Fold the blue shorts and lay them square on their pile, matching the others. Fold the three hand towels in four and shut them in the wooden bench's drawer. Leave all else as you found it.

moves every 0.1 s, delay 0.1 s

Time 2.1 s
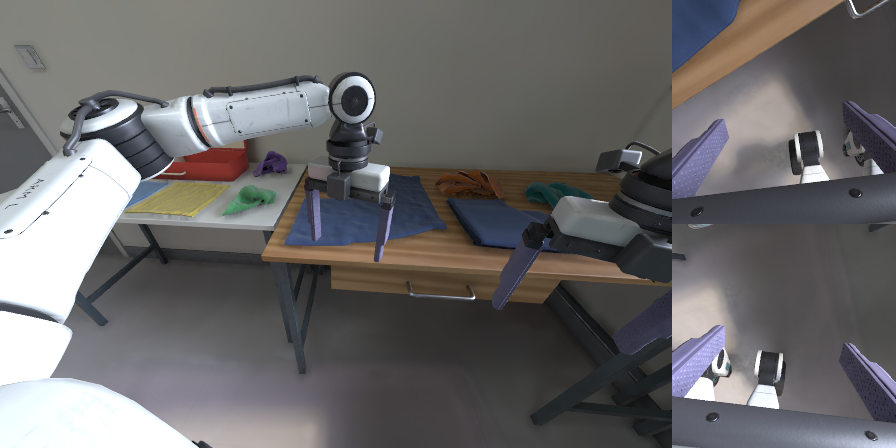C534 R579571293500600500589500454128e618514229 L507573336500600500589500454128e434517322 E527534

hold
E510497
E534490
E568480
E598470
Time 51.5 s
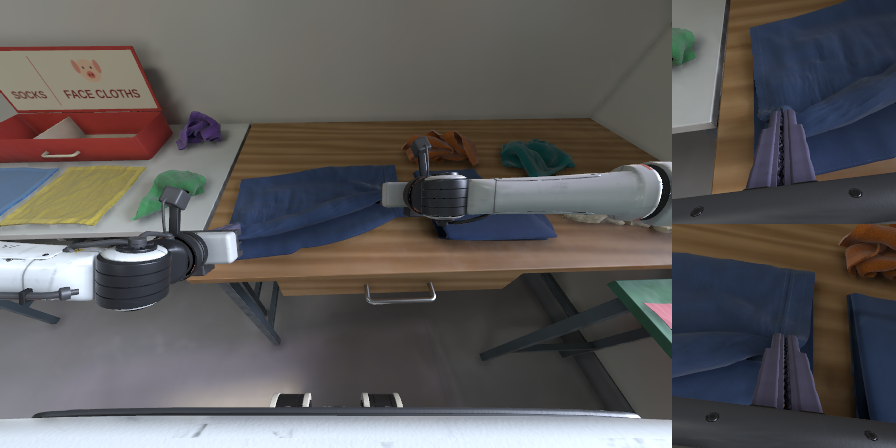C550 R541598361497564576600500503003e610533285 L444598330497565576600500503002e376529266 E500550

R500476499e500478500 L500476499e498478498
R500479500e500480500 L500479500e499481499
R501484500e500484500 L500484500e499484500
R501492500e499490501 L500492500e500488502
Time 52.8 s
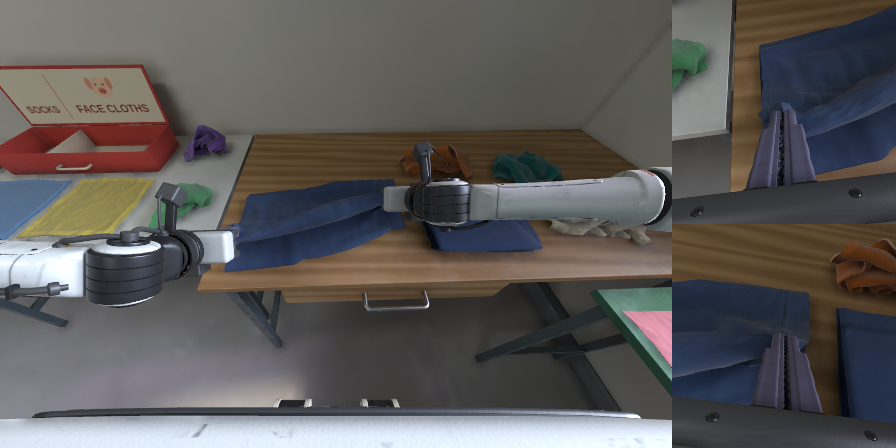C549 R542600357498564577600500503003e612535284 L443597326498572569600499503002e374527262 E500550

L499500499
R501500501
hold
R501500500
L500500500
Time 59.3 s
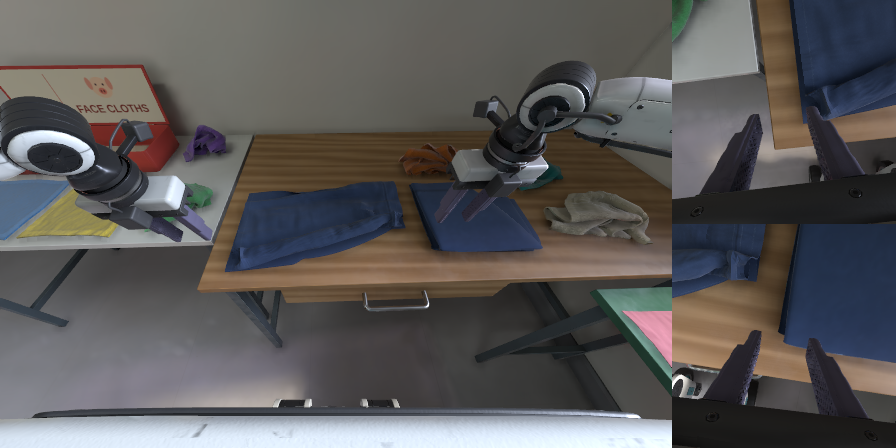C549 R562592333499599517600500508065e620520274 L430594322498597525600500508075e373520258 E500550

R468505514500496500521 L519506509498496499511
R469506513500496501500 L519505509498495499500
R469507513500496501510 L520505508499495500510
R469506513501495500500 L520506508499496500500
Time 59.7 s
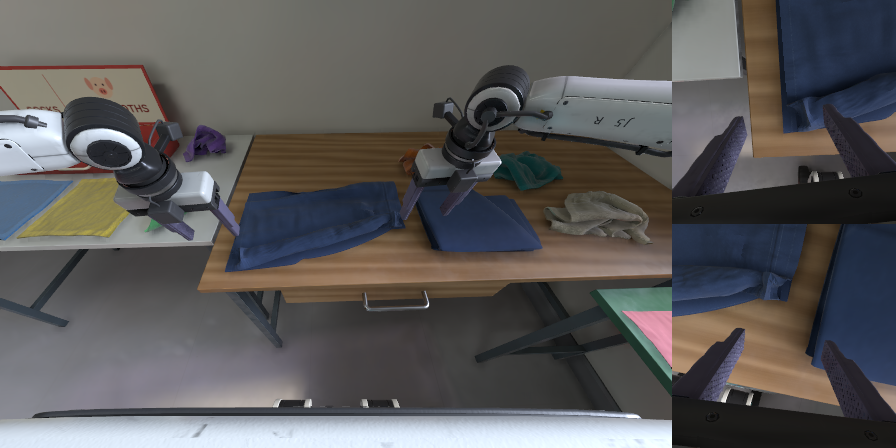C550 R550594338498599516599500513095e610520284 L437596325497598522599500514095e380517269 E500550

R469506513501495500510 L519506509499496499510
R469507513500496500500 L519507508498496499500
R469508513500496500511 L519507508499496500511
R469510512501495500500 L519509508499495500500
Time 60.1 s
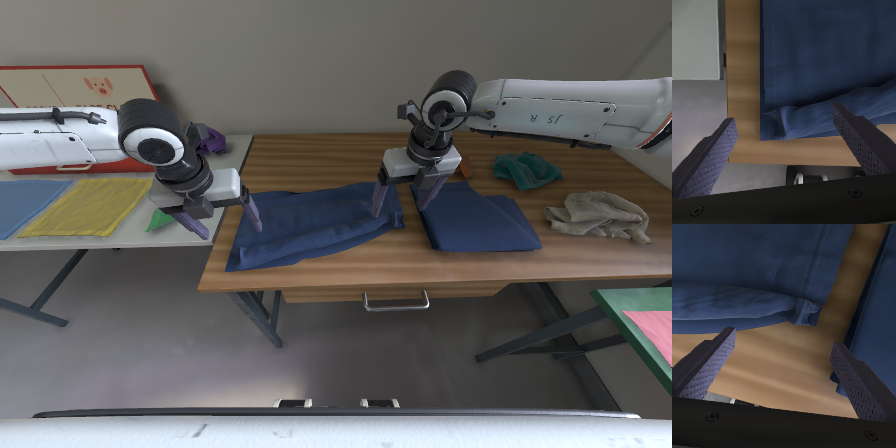C549 R536597344497599516598499520115e598521292 L446599329496598519598500520115e387517278 E500550

R470510512501495500511 L519510508499495499511e517499516
R471513511500495500500 L518512507498495499500
R472516511500496501500 L518514506498495499500
R475520509501498501500 L517518504
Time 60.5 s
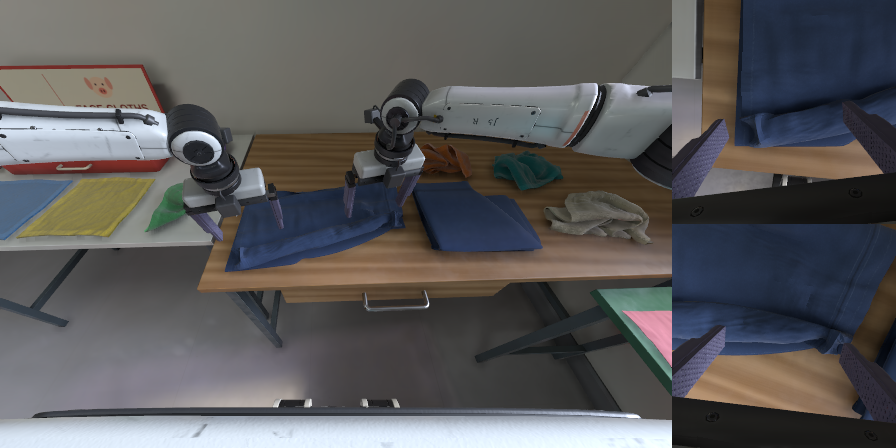C549 R523602349496599516596499527128e586525297 L454604332495599516596500528128e396518285 E500550

R479524507501499500500 L514521503
R486529504 L509525502
R492530503 L505528502
R497525501 L503524500
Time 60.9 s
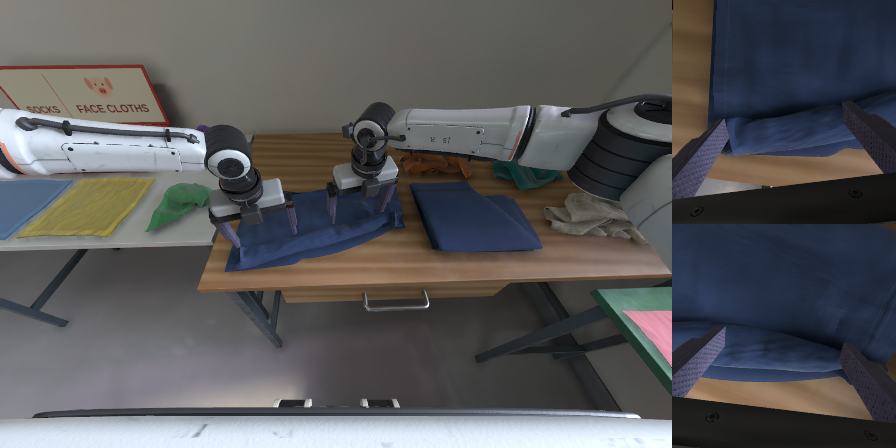C549 R516614352496599516596499529128e578532300 L459614333495599516596500529128e400524289 E500550

R499517500 L501517500
R501509500 L500508500
L500503500
hold
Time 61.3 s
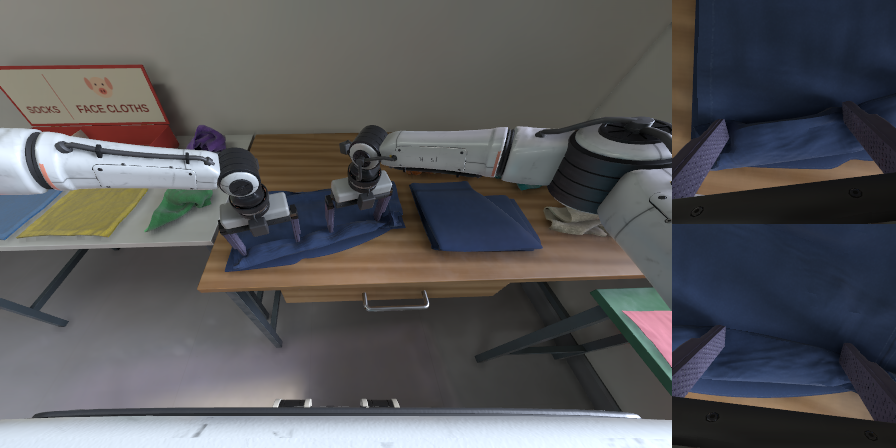C549 R515620352496599516596499529128e578534300 L460620333495599516596500529128e401526290 E500550

R500500500
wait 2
R501501498 L500502499
R501503497 L500503497e502498501
R502502494 L502502493
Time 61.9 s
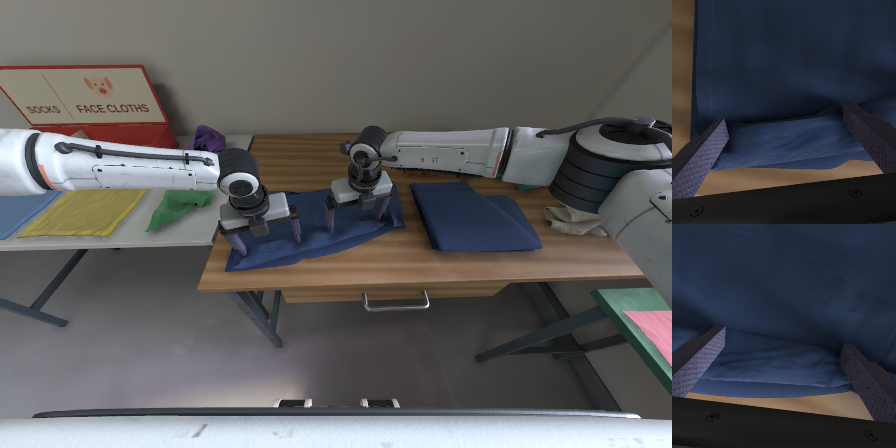C549 R515620351496599517596499529128e578534300 L460620333496599516596500529128e401526290 E500550

R503502490 L503501490
R504501488 L503501488
R504501488 L503501488
R504502488 L503501489
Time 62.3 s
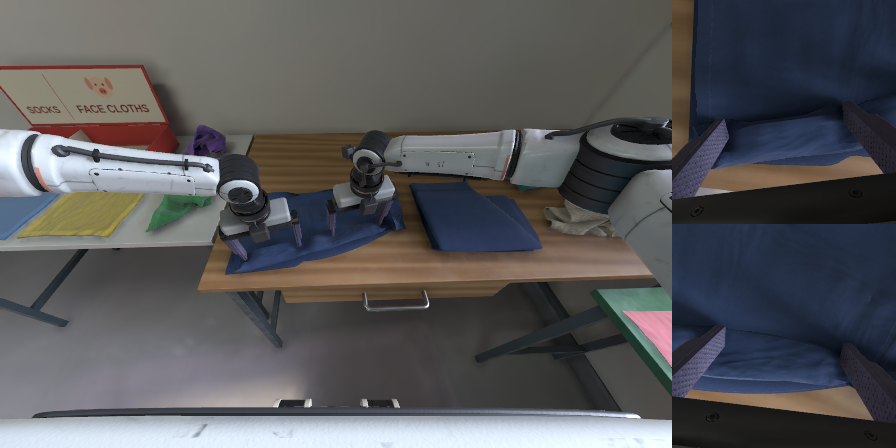C549 R516620348496598517596499529128e582534299 L461620329496599516596499529128e400525290 E500550

R504501488e508495498 L503501489
R504501488e507495498 L503501488
R504501488e506497498 L503501489
R503501489 L503501489
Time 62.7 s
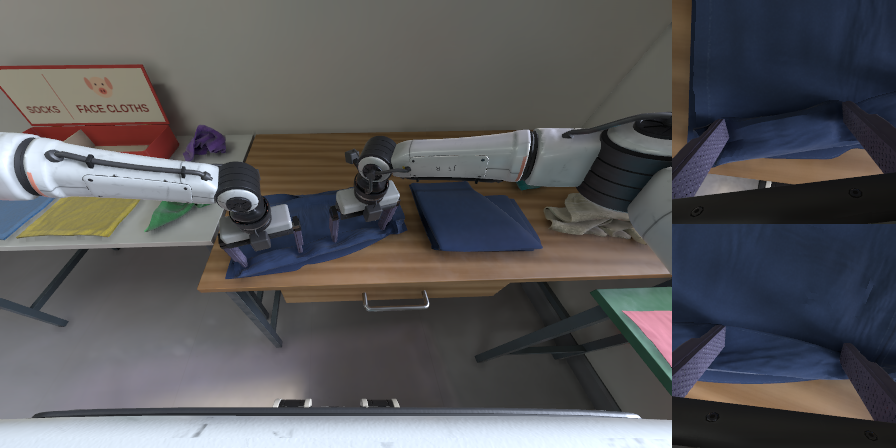C549 R518620343495598517596500529128e585532298 L462620324495599516596500529128e400525289 E500550

R503501490 L503501489
R502501493 L502501493
hold
hold
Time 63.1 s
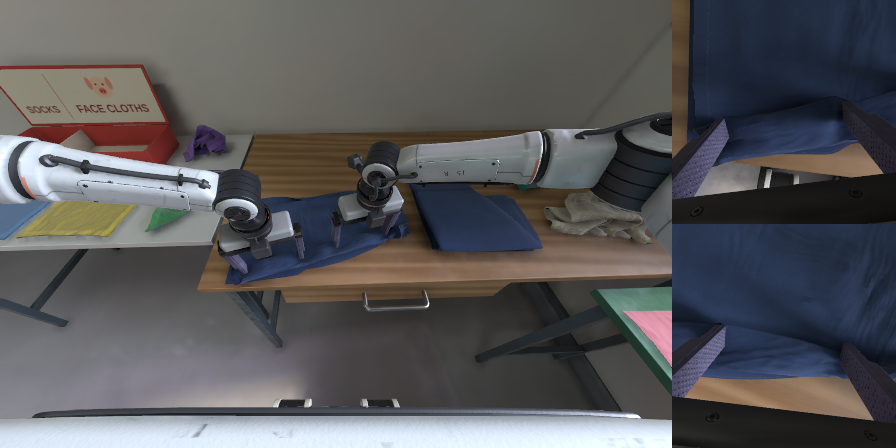C549 R519620339495598517596500529128e587531297 L463620321495599516596500529128e400525289 E500550

hold
hold
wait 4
R501493501499502500493 L500492501499502500493
R501485503498504500490 L499484502499505500490
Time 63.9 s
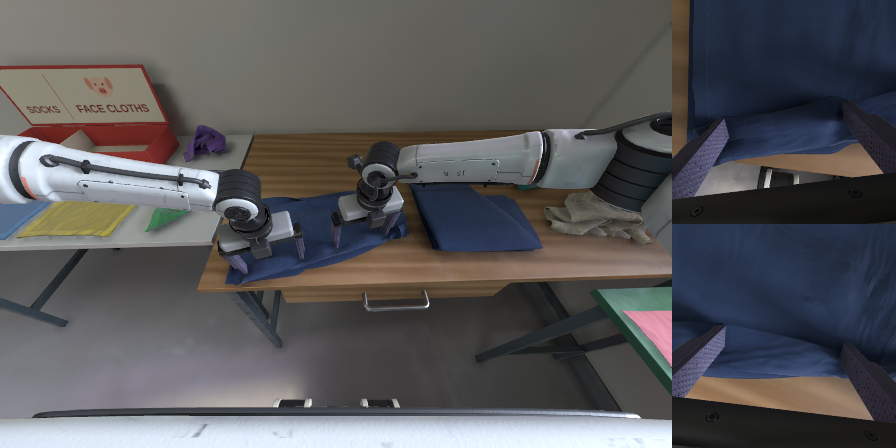C550 R519619339496599516596500528128e587531297 L463619321496599516596500528128e400525289 E500550

R501479505498508500490 L498479503498508500490e495486495
R501479504497511500490 L497480502497512500473
R502486504497514500483 L497487503498515501500
R502495504498516500487 L497495502498517501494
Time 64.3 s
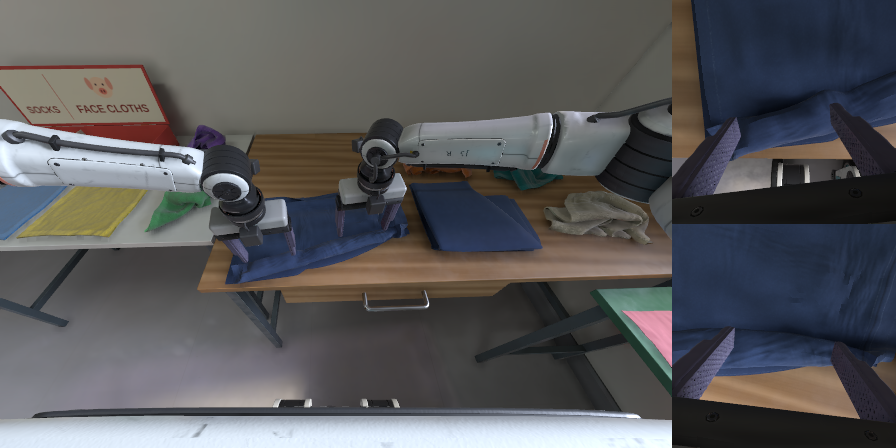C549 R520612341498599512599501512101e586528298 L462612322498599513599501511101e397520287 E500550

R502498503499517501500 L497498501498518501500
R503498502499517501493 L497498501498518501494
R503499502498517501500 L497498501499518501500
R503499502498517501494 L497499500499518501493
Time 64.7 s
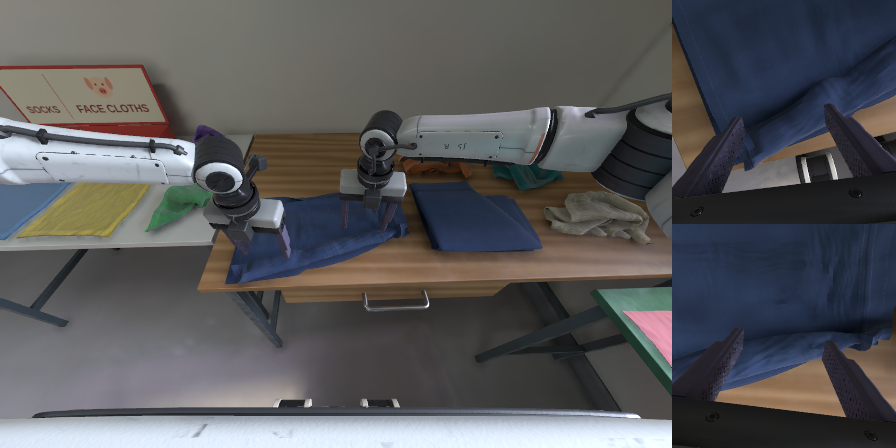C549 R521611342499599510599502486088e584528298 L461611322500599511599502484088e396521286 E500550

R503500501499516501500 L497500500498518501500
R503499501499516501493 L497500500498518501494e498497498
R504499501498517501500 L497499500498518501500
R503499501498517501494 L497499500498517501493
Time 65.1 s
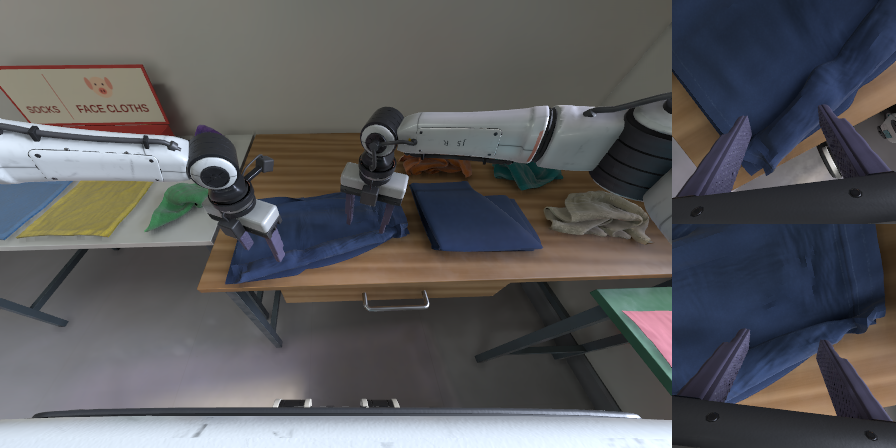C549 R522610342500600508592503461075e584528298 L460610322501600508590503457075e395520285 E500550

R503500500498517501500 L497499500499517501500
R503500500498517500493 L497500500499518501494
R504500500499517500500 L497500500498518501500
R503500500499516501494 L497500500498518501493
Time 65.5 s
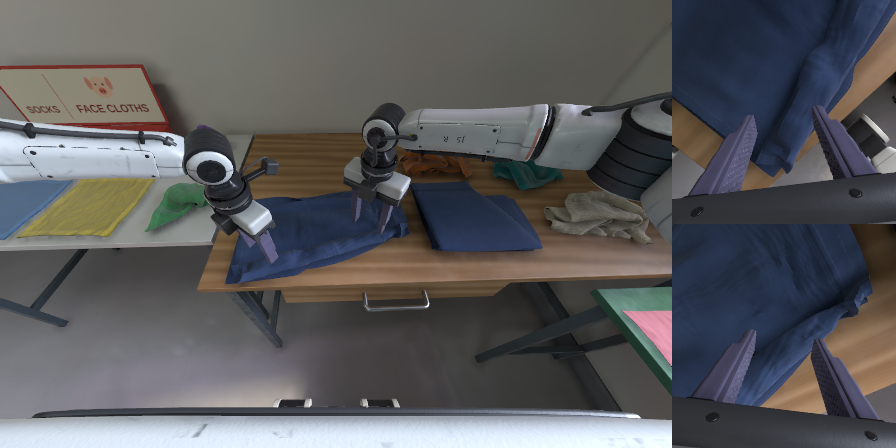C549 R524610342501600505579502439062e584528298 L458610322502600506576503435063e394521284 E500550

R504499500498516501500 L497500499499518501500
R503499500498517501493 L497499500499518501494
R503500500499517501500e500497500 L497499500498518501500e502497501
R503500501499517501494 L497499500498518501494
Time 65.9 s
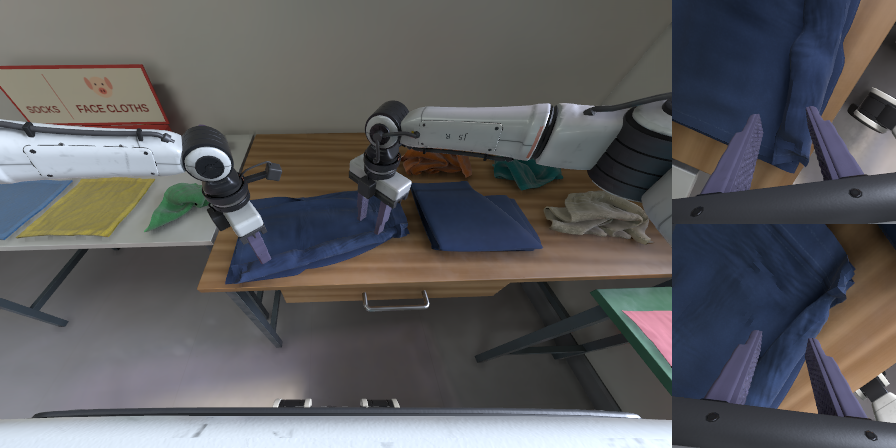C549 R525610342501600503561502421049e585528298 L457610322501600503555502417050e394521284 E500550

R503499501498517501500 L497499500499518501500
R503499500498516501497 L497500500498517501497
R503500501499512501500 L497500500499513501500
R502500501499508500500 L498500500499509501500
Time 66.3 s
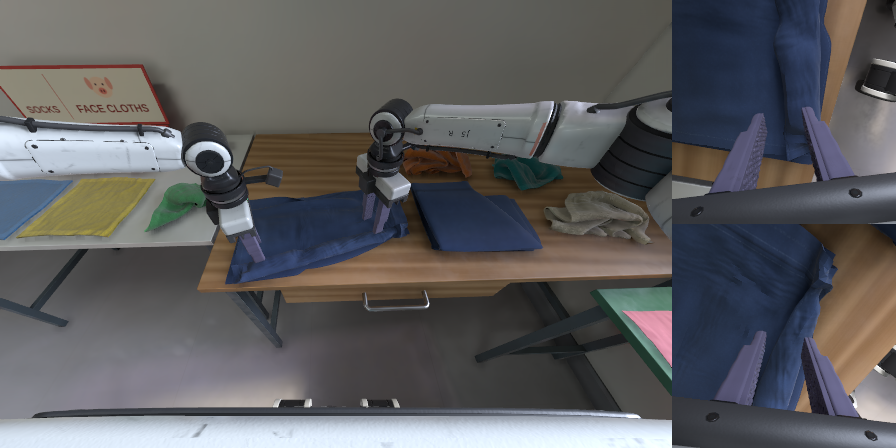C550 R526610343500600500541500409040e585528298 L456610322500600501533500406041e394521284 E500550

R501500500500505500500 L499500500500505501500
L500500500500502500500
R500500500500500500500
hold
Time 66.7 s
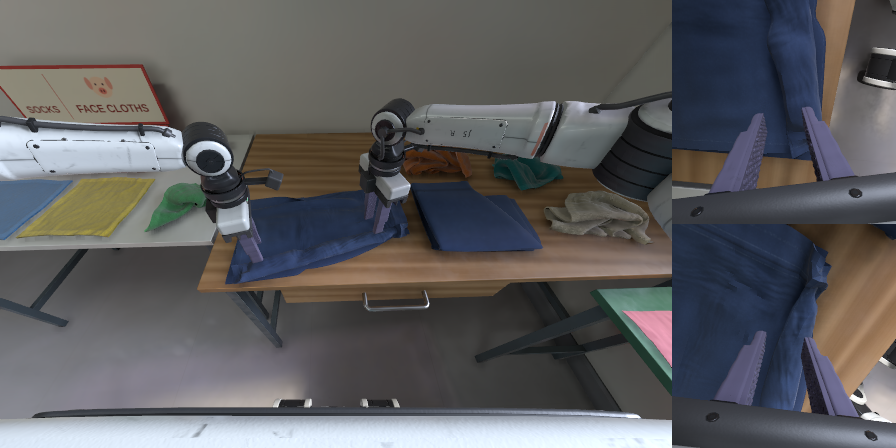C549 R527610343500600500537500407040e585528298 L455610322500600500528500404041e394521284 E500550

hold
R502503500500502500497 L500503498500499500497
R505507499500505500492 L499507495500499500496
R507511499500509500500 L499511493
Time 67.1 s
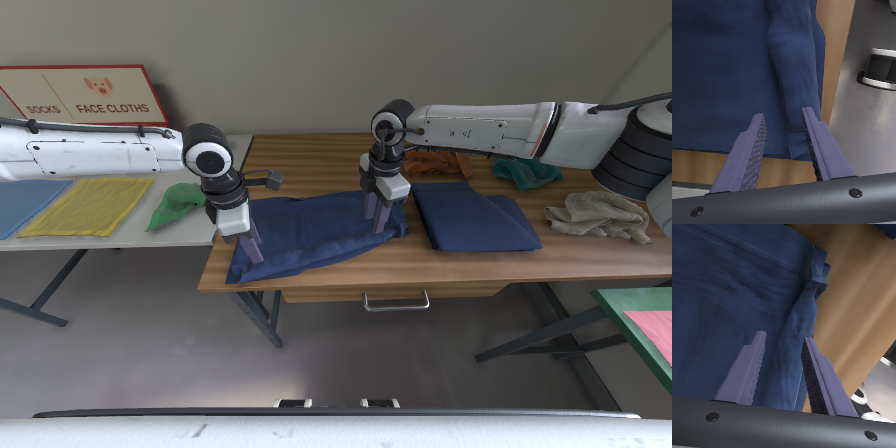C549 R528612343500600500532500405040e586528298 L455612321500600500529500404037e393522284 E500550

R507514499500510500500 L499514493
R504516500500507500500 L499517496
R501516500 L500517499
R500513500 L500513500
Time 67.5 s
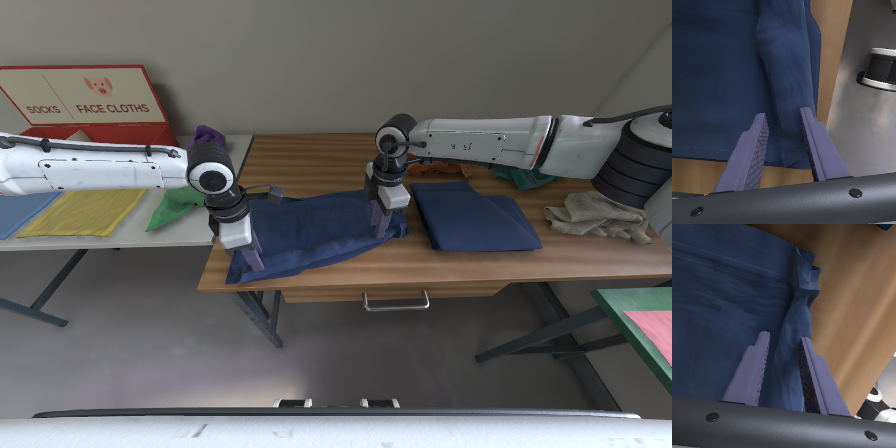C549 R529618343500600500524500403032e587531297 L455618319500600500529500404037e393525284 E500550

R500509500 L500509500e501501501
R500504500
R500502500 L500501500
hold
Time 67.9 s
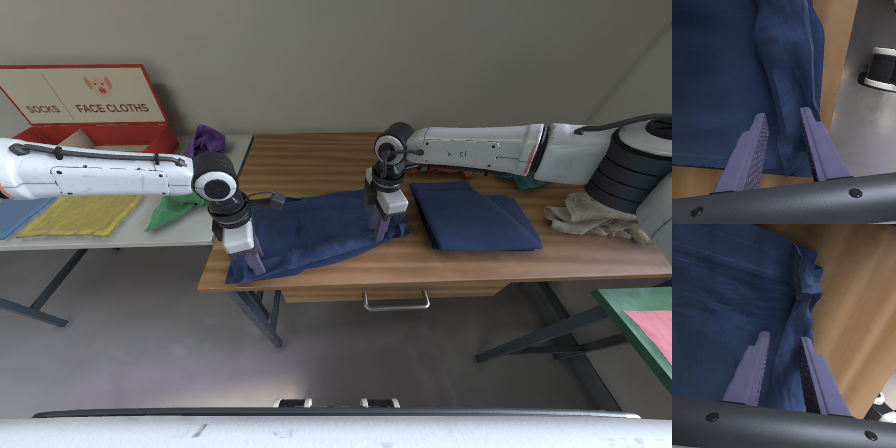C549 R529620343500600500524500403032e586533298 L455620319500600500529500404037e394525285 E500550

hold
R500500500500500500495 L500500500500500500494
hold
hold
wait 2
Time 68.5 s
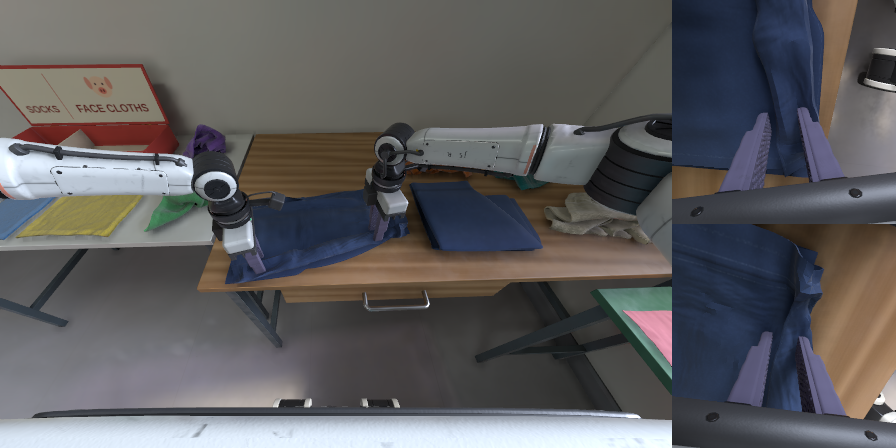C549 R529620343500600500524500403027e586533298 L455620319500600500529500404031e394525285 E500550

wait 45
R500500501500500500494 L500500500500500500494
L500500501
R499500502500500500490 L500500503500500500488
R499500503500500500493 L499500503
R499500503500500500491 L499501503500500500481
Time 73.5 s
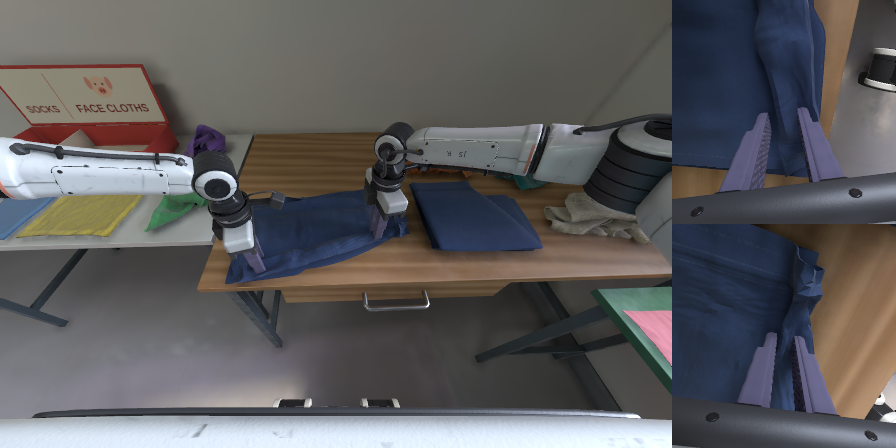C549 R529620343500600500524500403014e586533298 L455620320500600500529500404031e394525285 E500550

L499501503
R500501502500500500495 L500500503500500500470
R500501503 L499500502
R499501503 L499500502
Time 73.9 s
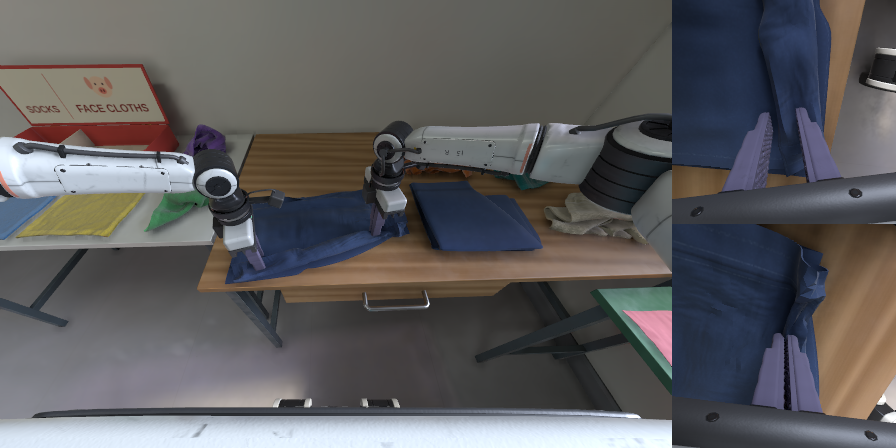C549 R529620344500600500524500403003e585533298 L455620321500600500529500404006e394525285 E500550

L499501502
R500501502
hold
hold
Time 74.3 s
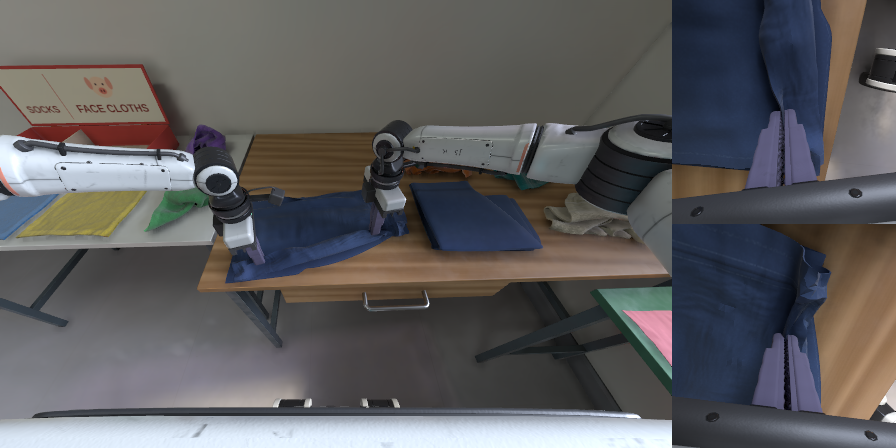C549 R529620345500600500524500403003e584533298 L455619321500600500530500404003e394525285 E500550

hold
R499495503 L498496504
R499489506 L498489507
R499485508 L499484510
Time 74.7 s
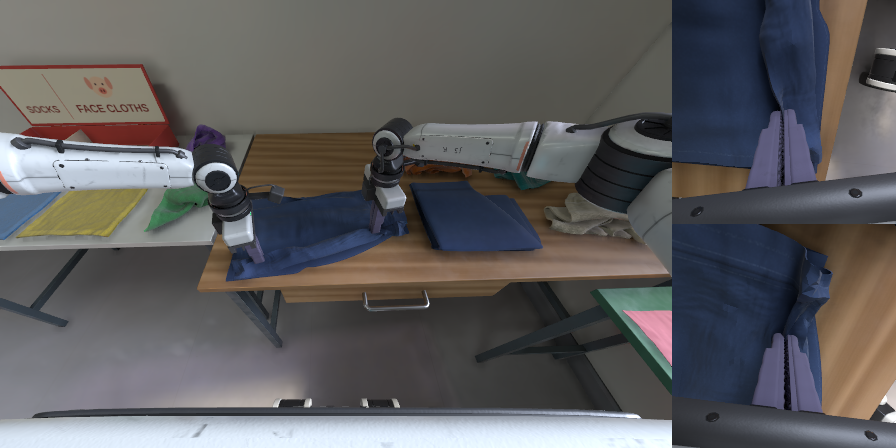C549 R529618346500600500524500403003e584532298 L454617323500600500529500404003e394524285 E500550

R500484509 L500481511
R500484510 L500481512
R500487509 L500484511
R500492505 L499490507
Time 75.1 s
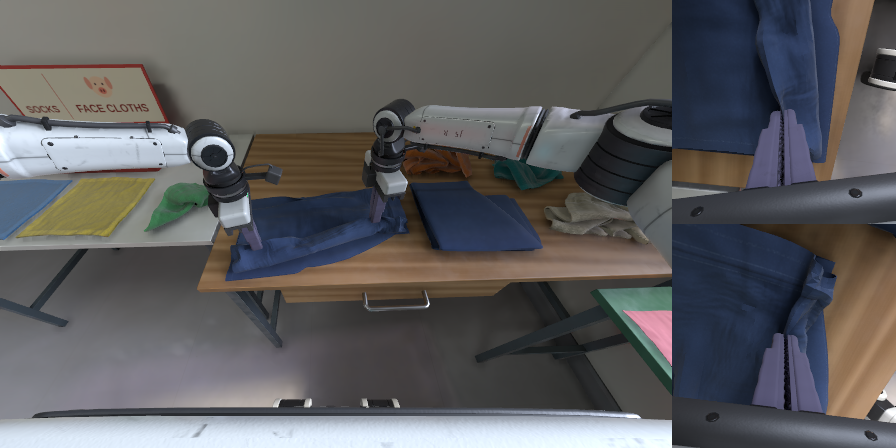C549 R528611350499600500524500403003e582530299 L454609328500600500529500404003e395522285 E500550

hold
hold
hold
R500496504501500500500 L500495505501501500500
R500492507502501500500 L500489510502501500500e503492501
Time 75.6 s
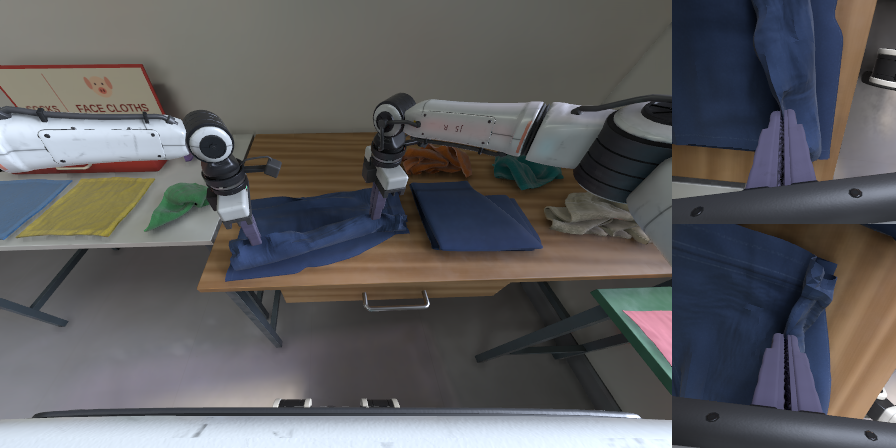C549 R529610350500600500524500403003e582529299 L454608328500600500529500404003e395521285 E500550

R499487510504502500500 L499482515503502500500
R499485513505502500500 L499478519503502501500
R499483514505501500500 L499477521503503501500
R500483514505502500500 L500476521504503500500
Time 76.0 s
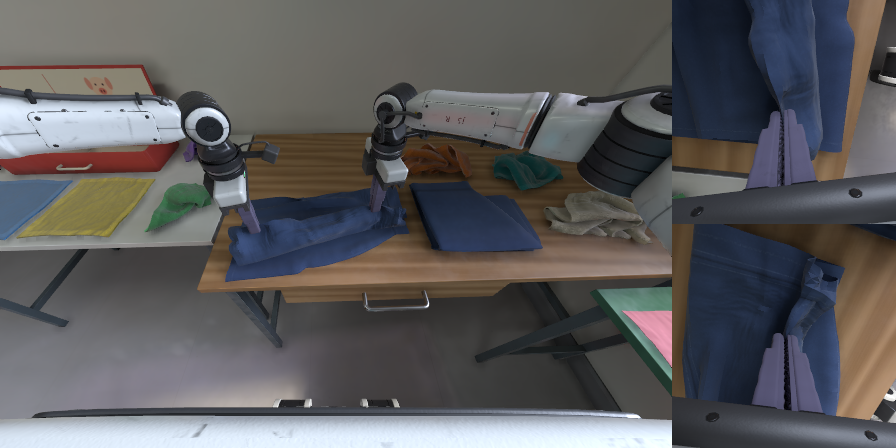C549 R528605355499600506522506403003e581526299 L454600336500600504527504404003e397518286 E500550

R500483514505502500500 L499476520504502500500
R500483514506502500500 L499476521504502501500
R500483514506502500500 L499476522504503501500
R500483514505502501500 L499477521504503500500e507490502
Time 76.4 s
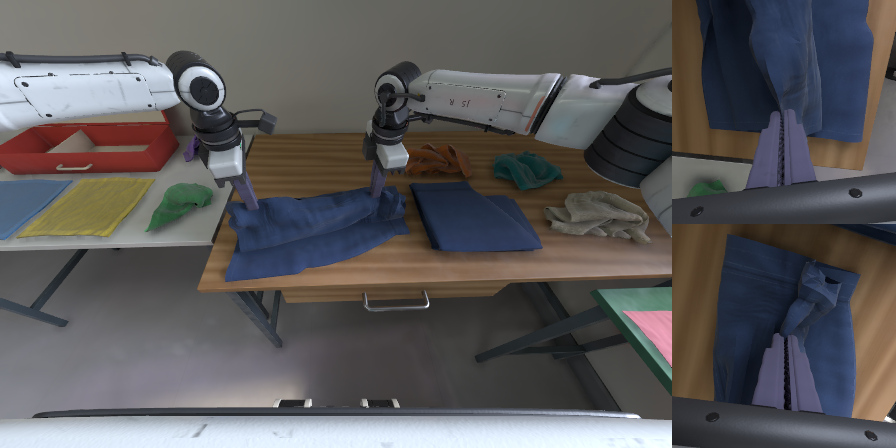C549 R528597361500599514519514403003e581523299 L453590345499600510523510403003e400514287 E500550

R499483514505502501500 L499477521504503500500e508489502
R499483515506502500500 L499477522504503501500
R499484515506502500500 L499477522504502501500
R499484515505502500500 L499477523505502501500
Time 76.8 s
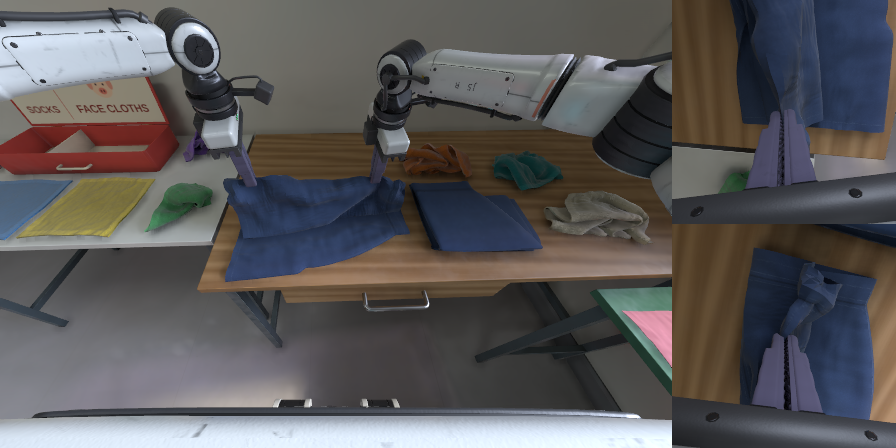C549 R528590368500598522516521404003e579520298 L453580354499599515518515403003e404510288 E500550

R499484516505502501500 L499479523505503501500
R499485517506502501500 L499479523505503501500
R500485518506502501500 L499479524505502501500
R500485518506502501500 L499479525506502501500
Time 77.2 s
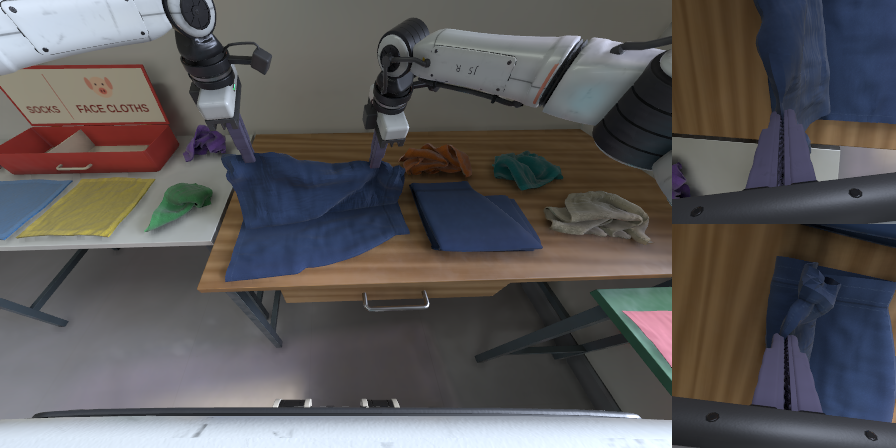C550 R527583375499596529513529405003e577518298 L453570364499598522514522403003e408508290 E500550

R499485518506502501500 L499479525506502501500
R499485517506502500500 L499479525505503501500e515493504
R499485518506502500500 L499479525505503501500e516493504
R499486518506502501500 L500480525506502501500e516495504
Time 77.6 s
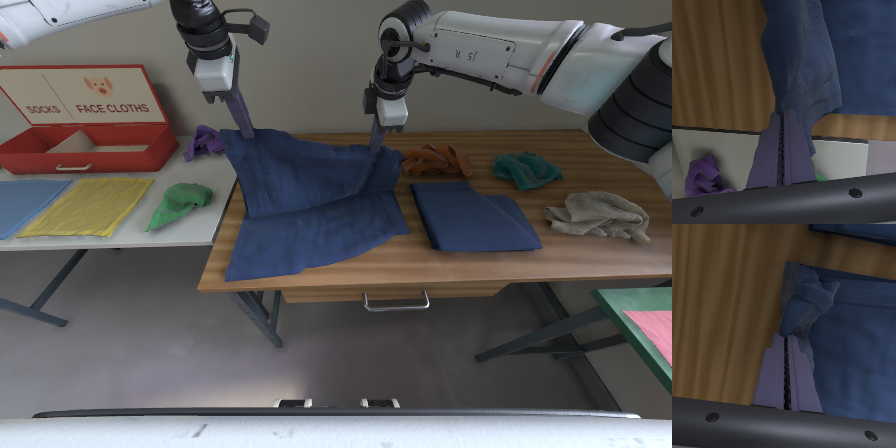C550 R527577382499593537510537408003e574516299 L452561375498596529511529405003e415506292 E500550

R499486518507502501500 L500480525506502501500e518497505
R500485518506502501500 L499480524505502501500e519497505
R500488514505501501500 L499484519504502500500e516498504
R499492509 L499490513504501500500
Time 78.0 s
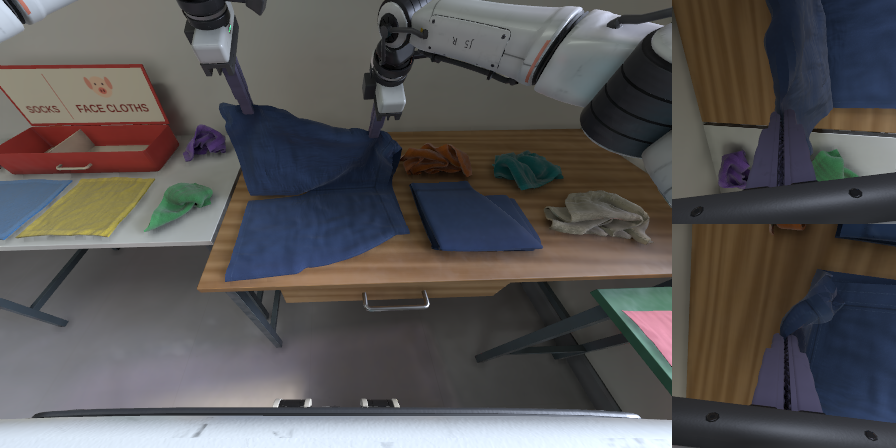C550 R527570390499589545507545411003e571515299 L452553385499594535507535407003e423505294 E500550

R500496505502501500500 L500495506
L500497502
L500499500
hold
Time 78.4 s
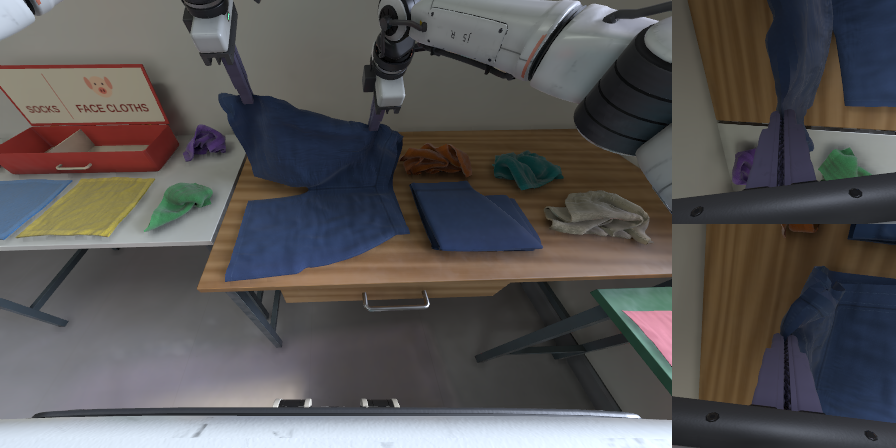C549 R527569392499588547506547412003e571514299 L452550388499593538507538408003e424504295 E500550

hold
hold
hold
hold
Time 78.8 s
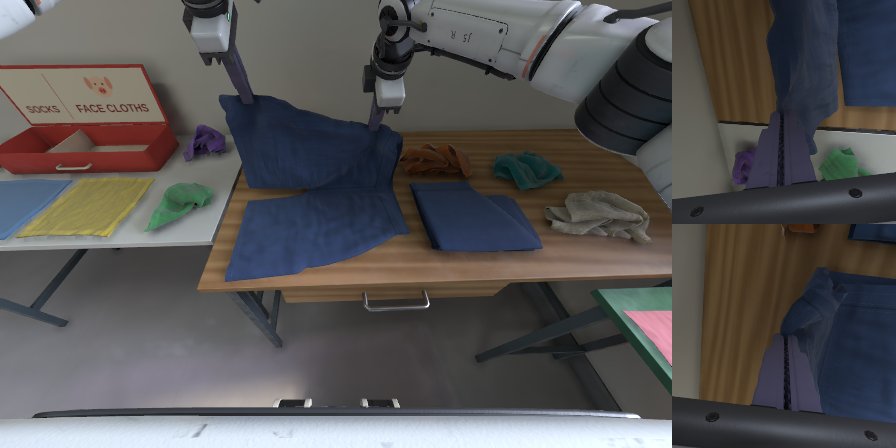C550 R527569392499588547506547412003e571514299 L452550388499593538507538408003e424504295 E500550

hold
hold
hold
hold
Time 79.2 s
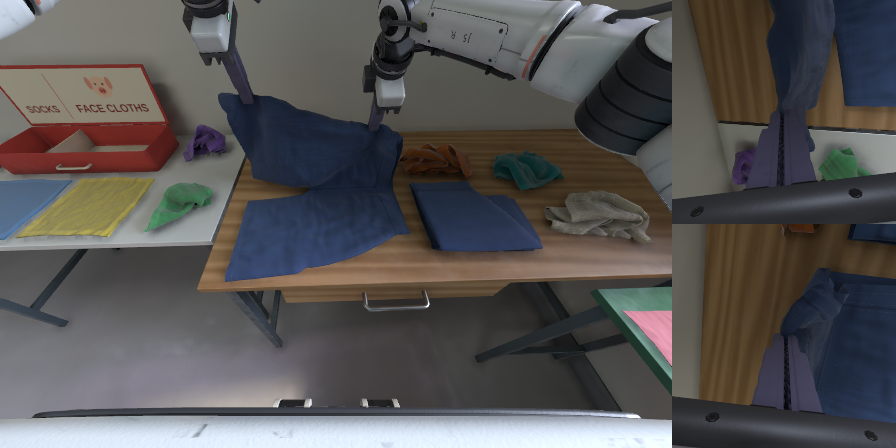C550 R527569392499588547506547412003e571514299 L452550388499593538507538408003e424504295 E500550

hold
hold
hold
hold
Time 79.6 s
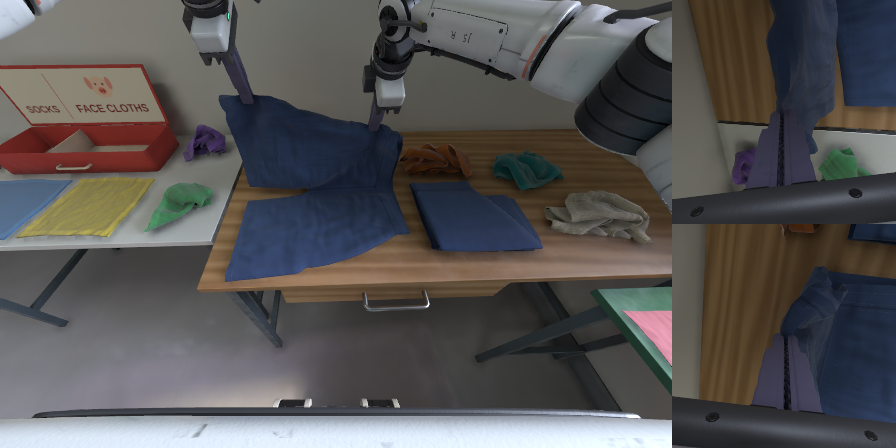C550 R527569392499588547506547412003e571514299 L452550388499593538507538408003e424504295 E500550

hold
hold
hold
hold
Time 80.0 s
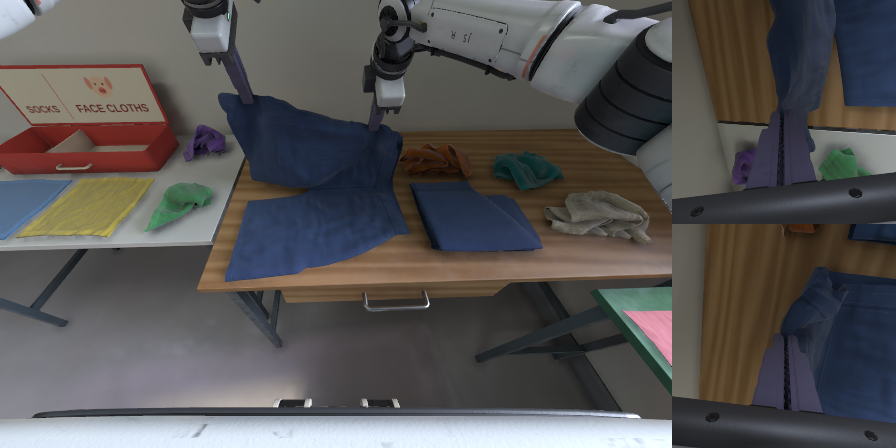C550 R527569392499588547506547412003e571514299 L452550388499593538507538408003e424504295 E500550

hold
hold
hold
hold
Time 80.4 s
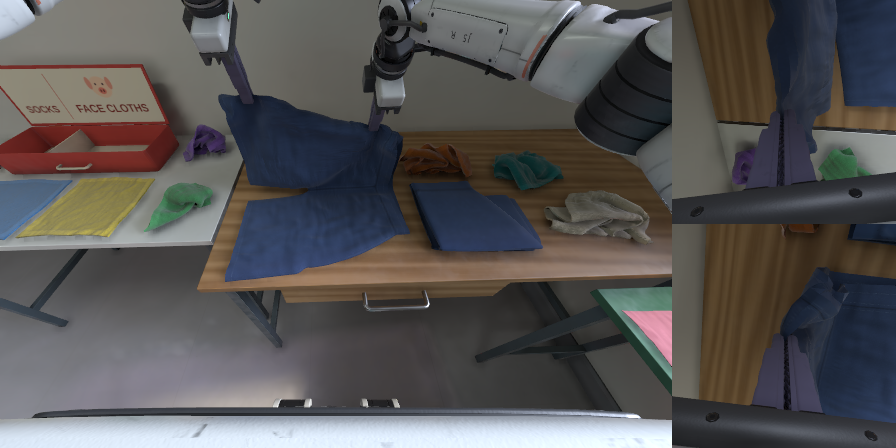C550 R527569392499588547506547412003e571514299 L452550388499593538507538408003e424504295 E500550

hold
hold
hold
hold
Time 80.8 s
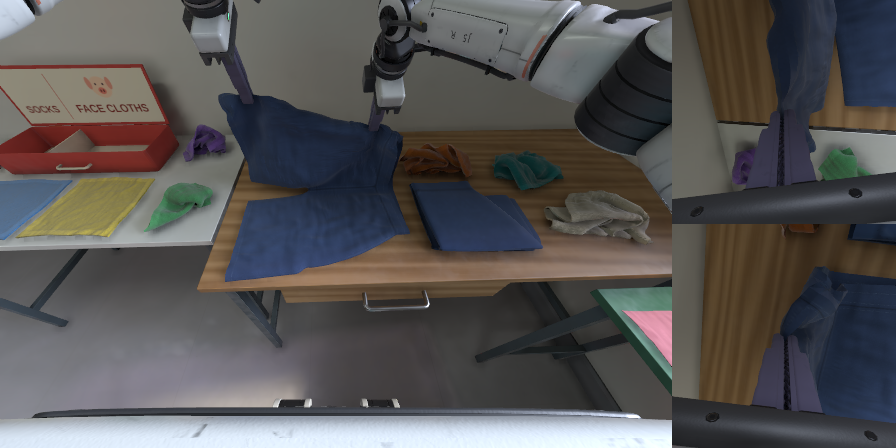C550 R527569392499588547506547412003e571514299 L452550388499593538507538408003e424504295 E500550

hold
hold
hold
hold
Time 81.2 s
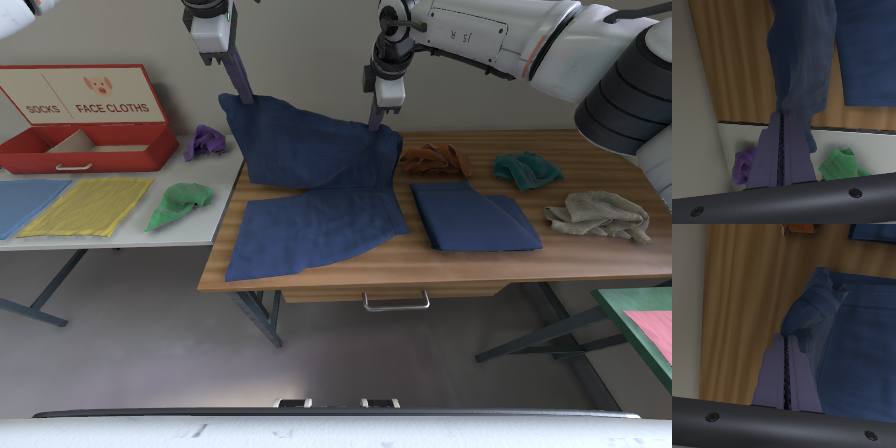C550 R527569392499588547506547412003e571514299 L452550388499593538507538408003e424504295 E500550

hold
R500503496500499500500 L500504496
R500506492 L501509491501500500500
R501510489501498499500e515496497 L500514485502500500500
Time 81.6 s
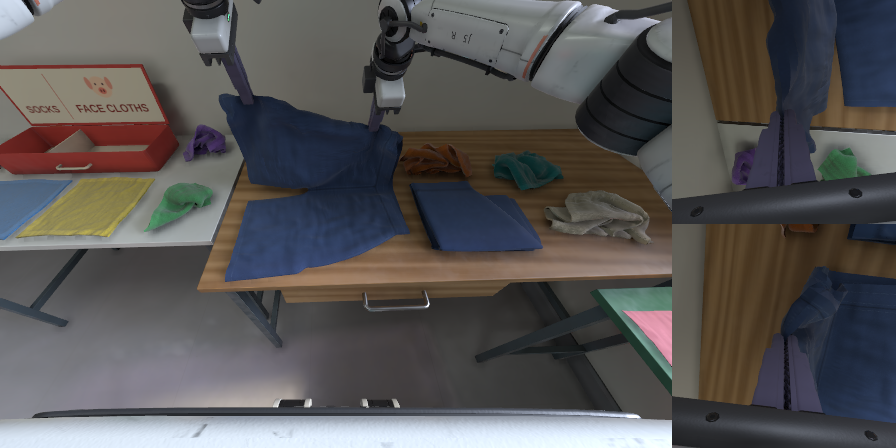C550 R527570391499588547507547412003e573515299 L452552386499593538507538408003e421505294 E500550

R501512486502498499500e517495497 L501517481503500500500
R501513485502498499500e518500497 L501518480503500500500
R501514485501498499500e515501497 L502519480502500500500
R501514485501498499500e514501497 L501519480502500499500
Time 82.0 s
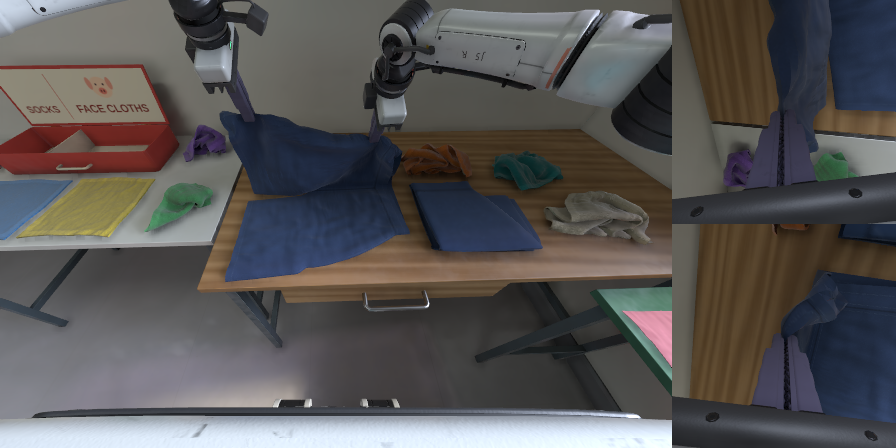C549 R527575385499587549510549414003e580514297 L452559379498591542507542410003e409505289 E500550

R501513485501498499500 L501519480502499499500
R501513485501498499500 L501519479502499500500
R501514485501498499500 L502520479502500500500
R501514485501498499500 L502519480502500500500
